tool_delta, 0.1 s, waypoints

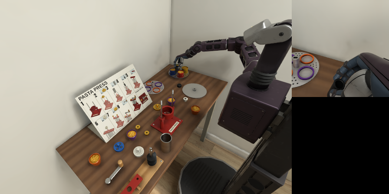R 192 593 1018, -33 90 -27, -63 0 78, 15, tips 13 26 104, 20 52 105, 5 55 105, -8 35 47, -18 34 43. Base. Camera 739, -5 65 76, 100 8 0

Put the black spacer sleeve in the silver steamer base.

R482519475488500525486t501507498i499497499m500496499r500499501l500500500 B500500500
